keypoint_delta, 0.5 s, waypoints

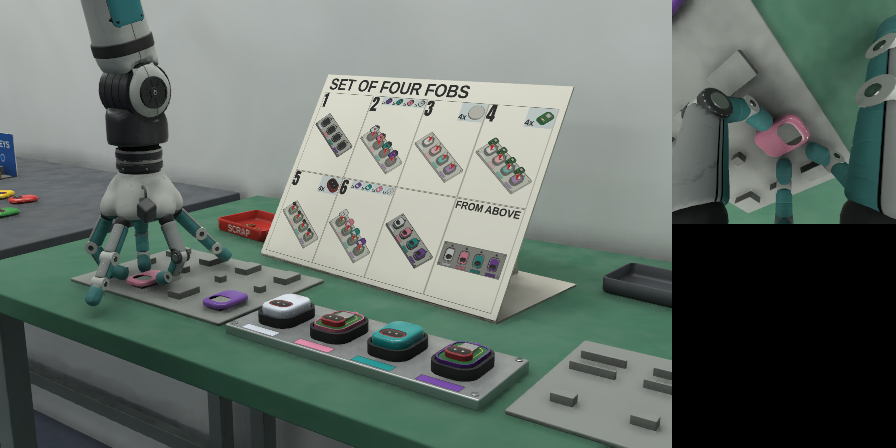R -259 328 1012, -1 100 1, -80 -2 60, 48, tips 0 -32 133, 111 -36 131, 19 26 133, -19 26 133, -112 -36 130. Base. Camera 1138, 0 24 97, 100 1 0

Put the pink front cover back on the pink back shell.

R500500500481499514519500486t500509499i502499499m496494500r504494500l498499498 B500500500
